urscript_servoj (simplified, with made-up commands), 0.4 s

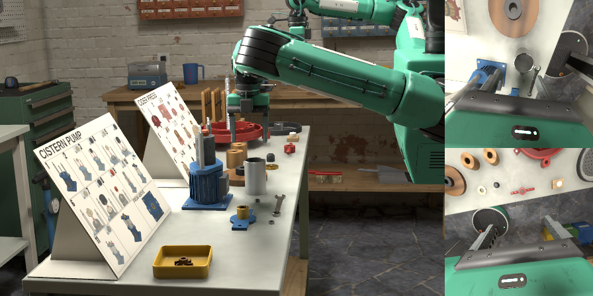R joints 6 115 9 101 -62 100 -166, 432 -546 321, 0 0 -100, 0 -100 0, 110. L joints 110 8 -102 91 -70 82 -10, 537 -74 162, 0 1 -100, -100 0 0, 76. Torso joints 578. Base. Camera 294 1576 521, 19 -96 -23, -98 -18 -4
right: servoj([0.1129, 2.0054, 0.1561, 1.7554, -1.0885, 1.7411, -2.9055])
right: rq_move(0)
left: servoj([1.9234, 0.1323, -1.7791, 1.5800, -1.2254, 1.4228, -0.1817])
left: rq_move(78)
set_torso([0.578])
set_base([0.000, 0.000, 0.0000])

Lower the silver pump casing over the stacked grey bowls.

right: servoj([0.1143, 2.0050, 0.1556, 1.7566, -1.0886, 1.7413, -2.9046])
left: servoj([1.8828, 0.1072, -1.8047, 1.6090, -1.2673, 1.3712, -0.1325])
